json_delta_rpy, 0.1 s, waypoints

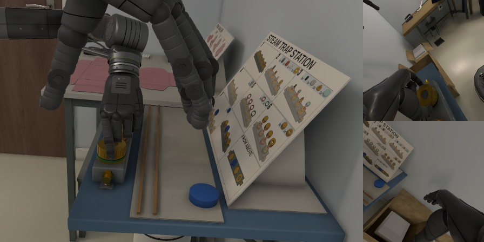R 474 -340 282, 0 0 -100, 100 0 0, 96, tips 15 -12 123, 21 106 124, 4 106 125, -13 107 122, -28 104 102. L 447 -23 62, 1 1 -100, 3 100 1, 31, tips 13 -15 124, 14 -77 125, 6 -45 62, -10 -43 56, -22 -41 51. Base. Camera 478 -603 386, 15 90 -41, 99 -12 11

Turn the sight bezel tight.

{"right": {"position": {"x": -0.6, "y": 0.0, "z": -0.2}}, "left": {"position": {"x": -4.1, "y": -1.8, "z": -0.4}, "rotation": {"roll": -0.1, "pitch": 1.2, "yaw": -32.6}, "grip": 0.16, "thumb": {"thumb_x": 2.8, "thumb_y": -17.9, "thumb_z": -2.9}, "index": {"index_x": 3.1, "index_y": 19.4, "index_z": -3.6}, "middle": {"middle_x": 0.0, "middle_y": 0.8, "middle_z": 0.6}, "ring": {"ring_x": -0.3, "ring_y": 0.4, "ring_z": 0.2}, "little": {"little_x": 0.4, "little_y": 0.0, "little_z": 0.0}}, "base": {"forward": 0.2, "left": -0.3, "turn_left": 0.0}}
